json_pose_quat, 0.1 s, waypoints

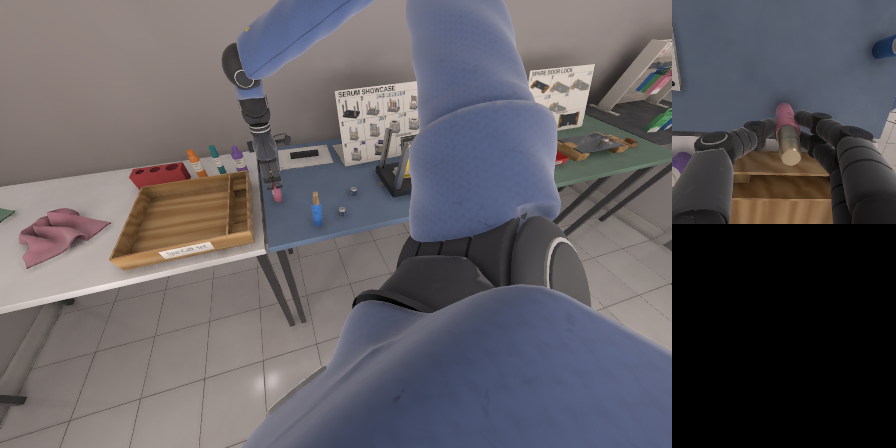R 720 -383 89, -3 2 -100, -86 51 3, 21, tips 0 -21 176, 15 22 178, -15 23 178. Base. Head -47 48. Camera 110 -64 593, 45 -48 -75, -73 -69 0
{"arm": {"position": [0.720, -0.383, 0.089], "rotation": [0.009, 0.495, -0.869, -0.014], "gripper": 0.021, "thumb": [0.000, -0.021, 0.176], "index": [0.015, 0.022, 0.178], "middle": [-0.015, 0.023, 0.178]}, "base": [0.000, 0.000, 0.000], "head": [-0.814, 0.843]}

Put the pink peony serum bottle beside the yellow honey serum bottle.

{"arm": {"position": [0.708, -0.402, 0.158], "gripper": 0.005, "thumb": [0.000, -0.001, 0.168], "index": [0.015, 0.006, 0.173], "middle": [-0.015, 0.007, 0.173]}, "base": [0.000, 0.001, 0.001], "head": [-0.810, 0.843]}
